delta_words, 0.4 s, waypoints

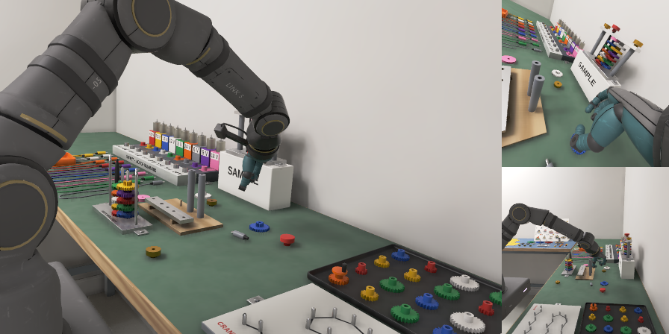R 4 242 883, -25 96 11, 24 -5 97, 15, tips 14 20 90, 14 59 92, 5 37 62. Base. Camera 333, 1 22 98, 100 -7 0

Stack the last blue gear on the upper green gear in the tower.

R right 45 down 60 away 2 ccw 11 open 1i500500500m500500500 B500500500
